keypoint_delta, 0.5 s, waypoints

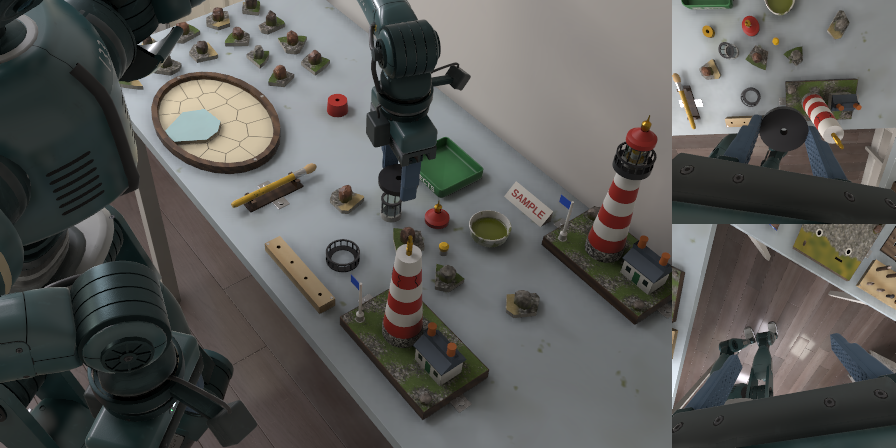R -151 674 345, 0 100 0, -26 0 -97, 110. L 81 795 824, 0 100 0, 33 0 -94, 54. Base. Camera 1850, 0 73 68, 100 1 0

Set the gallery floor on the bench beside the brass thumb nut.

R500500500 L475602670499499505502499497 B500500500
